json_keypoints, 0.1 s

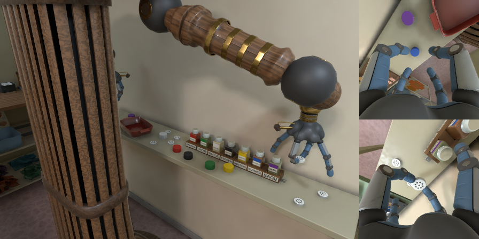R 489 -616 995, 1 -1 -100, 99 -17 1, 33, tips 0 -26 163, 116 0 177, 0 26 163, -117 0 177. L 441 558 1035, 0 0 -100, 0 -100 0, 75, tips 0 47 179, 47 0 179, 0 -47 179, -47 0 179. Base. Camera -485 -783 1531, 71 59 -39, 64 -77 1
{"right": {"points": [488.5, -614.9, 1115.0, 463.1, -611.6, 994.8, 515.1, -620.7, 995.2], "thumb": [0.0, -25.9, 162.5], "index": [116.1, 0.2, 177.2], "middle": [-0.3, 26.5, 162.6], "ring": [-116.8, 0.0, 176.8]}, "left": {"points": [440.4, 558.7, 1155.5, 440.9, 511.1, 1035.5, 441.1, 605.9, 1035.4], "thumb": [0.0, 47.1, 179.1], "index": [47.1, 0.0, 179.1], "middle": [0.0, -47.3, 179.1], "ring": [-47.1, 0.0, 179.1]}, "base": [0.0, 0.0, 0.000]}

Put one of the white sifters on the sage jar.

{"right": {"points": [498.1, -562.7, 1113.2, 479.8, -564.2, 993.1, 517.5, -560.2, 993.3], "thumb": [0.0, -22.4, 160.6], "index": [115.9, 0.2, 177.3], "middle": [-0.2, 20.8, 159.7], "ring": [-116.6, 0.0, 177.0]}, "left": {"points": [440.5, 558.8, 1155.7, 441.0, 511.1, 1035.8, 441.2, 605.9, 1035.5], "thumb": [0.0, 47.2, 179.1], "index": [47.2, 0.0, 179.0], "middle": [0.0, -47.4, 179.1], "ring": [-47.2, 0.0, 179.0]}, "base": [0.0, -0.1, 0.000]}
